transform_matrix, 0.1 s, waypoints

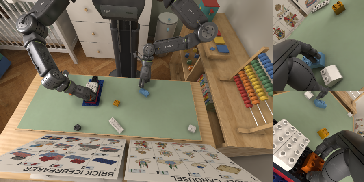R 485 -138 72, -1 1 -100, -1 100 1, 27, tips 12 18 104, 19 58 105, 5 58 104, -9 36 47, -18 35 43. L 341 162 49, 0 0 -100, -100 10 0, 65, tips 13 -1 105, 19 -77 105, 5 -78 105, -8 -34 55, -18 -33 50. Base. Camera 803 132 700, -51 0 -86, -5 100 3
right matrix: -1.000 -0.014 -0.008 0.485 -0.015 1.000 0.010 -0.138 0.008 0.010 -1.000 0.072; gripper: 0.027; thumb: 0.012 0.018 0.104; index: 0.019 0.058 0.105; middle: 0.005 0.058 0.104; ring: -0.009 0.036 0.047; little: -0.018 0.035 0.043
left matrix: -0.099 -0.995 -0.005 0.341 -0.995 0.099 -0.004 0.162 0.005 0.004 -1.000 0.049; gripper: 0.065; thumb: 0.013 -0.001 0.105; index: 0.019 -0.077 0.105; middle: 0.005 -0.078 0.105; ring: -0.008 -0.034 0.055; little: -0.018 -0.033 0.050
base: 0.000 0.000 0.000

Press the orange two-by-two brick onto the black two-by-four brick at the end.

right matrix: -1.000 -0.003 -0.005 0.485 -0.003 1.000 0.003 -0.139 0.005 0.003 -1.000 0.071; gripper: 0.029; thumb: 0.012 0.017 0.104; index: 0.019 0.060 0.105; middle: 0.004 0.060 0.104; ring: -0.008 0.035 0.047; little: -0.018 0.034 0.044
left gripper: 0.045; thumb: 0.013 -0.012 0.105; index: 0.019 -0.065 0.105; middle: 0.005 -0.066 0.105; little: -0.017 -0.033 0.048
base: -0.001 0.000 0.000
